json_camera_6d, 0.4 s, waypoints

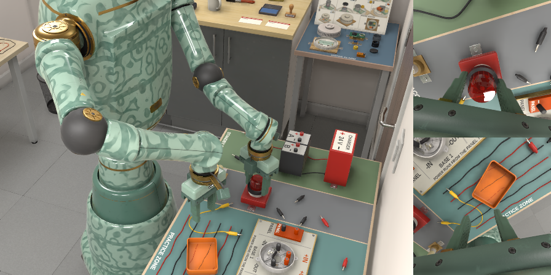R -7 190 1259, -1 79 62, -70 44 -57, 45. L 148 141 1447, 0 79 61, 66 46 -60, 54. Base. Camera 1046, 0 -79 -61
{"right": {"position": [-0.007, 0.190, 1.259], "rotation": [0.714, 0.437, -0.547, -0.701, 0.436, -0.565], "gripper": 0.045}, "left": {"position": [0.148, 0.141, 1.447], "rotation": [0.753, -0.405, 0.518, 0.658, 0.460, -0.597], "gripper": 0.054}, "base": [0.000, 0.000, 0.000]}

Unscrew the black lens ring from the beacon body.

{"right": {"position": [-0.007, 0.190, 1.259], "rotation": [0.719, 0.432, -0.544, -0.694, 0.441, -0.568], "gripper": 0.045}, "left": {"position": [0.148, 0.141, 1.448], "rotation": [0.464, -0.548, 0.696, 0.886, 0.280, -0.369], "gripper": 0.049}, "base": [0.000, 0.000, 0.000]}
